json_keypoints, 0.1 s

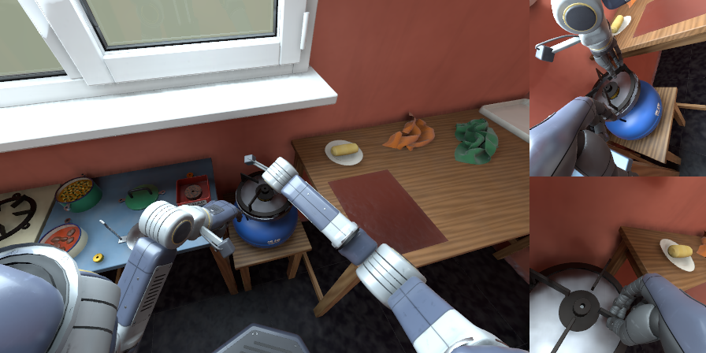R 575 74 33, 1 17 -99, 95 -30 -5, 0, tips 18 40 124, 21 54 122, 8 55 119, -12 60 122, -23 45 102. L 361 174 88, 0 -1 -100, -95 31 0, 57, tips 16 2 124, 15 -96 125, 6 -44 74, -10 -40 66, -22 -39 59. Base. Head 13 49. Camera 110 18 637, 64 14 -75, 22 -98 0
{"right": {"points": [574.6, 53.6, 151.5, 565.9, 77.1, 33.8, 584.9, 71.2, 32.9], "thumb": [17.6, 40.0, 123.9], "index": [21.3, 53.7, 121.7], "middle": [8.4, 54.6, 119.2], "ring": [-12.4, 59.9, 121.7], "little": [-22.7, 45.0, 101.9]}, "left": {"points": [361.4, 175.1, 207.6, 324.4, 186.3, 87.6, 398.1, 162.7, 87.6], "thumb": [15.5, 2.5, 123.8], "index": [14.9, -95.9, 125.4], "middle": [6.5, -43.9, 74.0], "ring": [-9.9, -40.4, 65.8], "little": [-21.6, -38.9, 59.4]}, "base": [0.0, 0.0, 0.000], "head": [0.220, 0.849]}

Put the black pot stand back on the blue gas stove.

{"right": {"points": [574.7, 52.7, 148.2, 565.9, 77.0, 30.6, 585.0, 71.1, 29.6], "thumb": [22.3, 72.5, 106.8], "index": [19.9, 37.8, 113.2], "middle": [4.7, 42.1, 111.4], "little": [-23.2, 46.6, 103.0]}, "left": {"points": [361.3, 175.3, 207.7, 324.4, 186.5, 87.7, 397.9, 162.9, 87.8], "thumb": [15.6, 2.6, 123.8], "index": [14.9, -95.5, 125.0], "middle": [6.5, -43.5, 73.7], "ring": [-9.9, -40.4, 65.9], "little": [-21.1, -38.9, 59.5]}, "base": [0.0, -0.1, 0.000]}
